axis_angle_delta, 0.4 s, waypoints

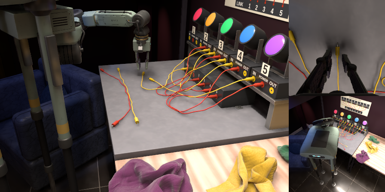R 632 2 58, 13 12 -98, 68 -73 0, 26. Base. Camera -224 -979 516, 60 67 -44, 75 -66 0

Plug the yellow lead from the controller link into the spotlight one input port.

position: 0.1 -0.2 -3.1; rotation: 0.33 -0.10 -0.94 0.6
base: 0.0 0.0 0.0
